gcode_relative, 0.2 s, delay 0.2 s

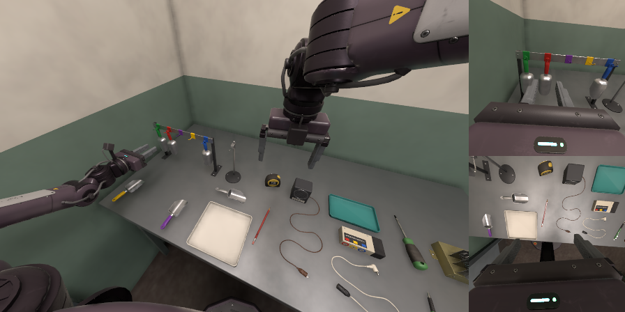R 442 -36 371, 0 0 -100, 0 -100 0, 110. L 574 513 196, 98 -17 -13, -17 -99 0, 36. Base. Camera 136 23 637, 72 17 -67, 23 -97 0

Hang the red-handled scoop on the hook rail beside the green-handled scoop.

M2
